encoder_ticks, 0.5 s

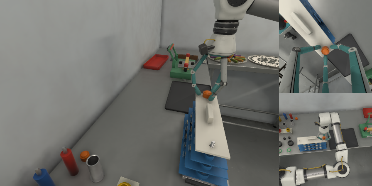R joints 69 89 -49 99 -89 104 -106, 429 -498 145, 0 0 -100, 44 -90 0, 39, tips 0 -25 200, 23 13 200, -22 13 200. Torso joints 262. Base. Camera 474 -6 414, 35 -78 -52, -92 -40 -2
2838,3058,1493,3176,1037,3231,845,39,0,-25,200,23,13,200,-22,13,200,262,0,0,2048

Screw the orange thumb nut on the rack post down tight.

2819,3058,1512,3175,1039,3229,177,25,0,-19,199,16,9,199,-16,10,199,262,0,0,2048
